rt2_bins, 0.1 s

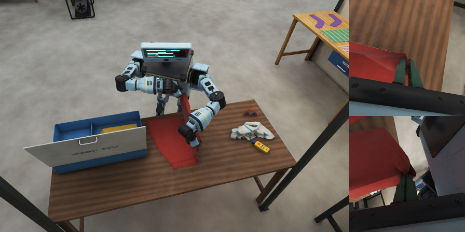R 213 164 299, -58 39 -71, -76 -58 30, 2. L 555 375 192, -27 43 -86, 85 52 0, 8. Base. Camera 1459 440 1488, -64 -17 -75, -29 96 3

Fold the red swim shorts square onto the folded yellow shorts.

0 128 128 128 128 128 128 252 128 128 128 128 128 128 240 128 128 128
